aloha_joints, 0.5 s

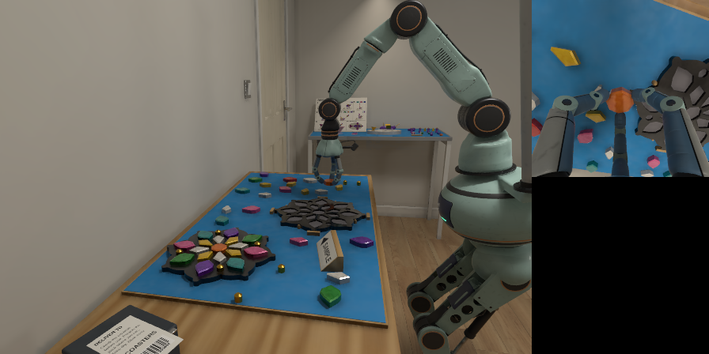R joints 1 25 112 -1 35 -76, 435 -14 80, -1 -1 -100, 26 97 -1, 37, tips 0 -27 146, 23 13 147, -23 13 147. Torso joints 260. Base. Camera 359 1228 433, 24 -94 -26, -97 -24 -3
[0.023, 0.436, 1.949, -0.016, 0.613, -1.322, 0.26, 0.000, -0.027, 0.146, 0.023, 0.013, 0.147, -0.023, 0.013, 0.147, 0.260, 0.000, 0.000, 0.000]

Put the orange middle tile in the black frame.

[-0.257, 0.497, 1.846, -0.063, 0.661, -0.919, 0.16, 0.000, -0.025, 0.146, 0.020, 0.012, 0.146, -0.020, 0.012, 0.146, 0.260, 0.000, 0.000, 0.000]
